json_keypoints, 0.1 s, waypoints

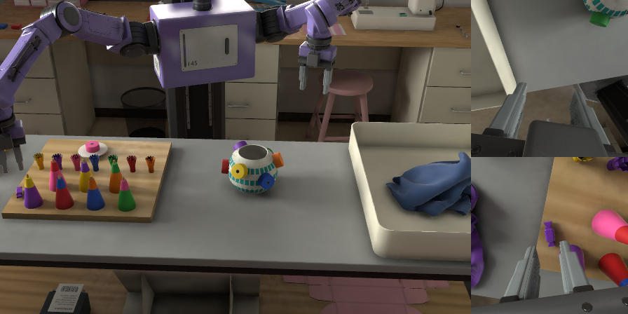R 479 -642 114, -2 0 -100, -6 100 0, 28. L 527 207 256, 0 0 -100, -66 -75 0, 58. Base. Camera 1866 -440 940, -81 25 -53, 29 96 0
{"right": {"points": [481.3, -642.8, 234.1, 480.5, -666.5, 114.0, 477.6, -618.4, 114.2]}, "left": {"points": [527.4, 207.9, 376.1, 501.6, 178.2, 256.3, 553.3, 236.6, 256.0]}, "base": [0.0, 0.0, 0.000]}

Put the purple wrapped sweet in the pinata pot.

{"right": {"points": [480.3, -647.5, 225.0, 481.3, -671.2, 104.9, 479.3, -623.0, 105.1]}, "left": {"points": [527.3, 208.3, 376.1, 501.3, 179.0, 256.2, 552.8, 237.5, 256.1]}}
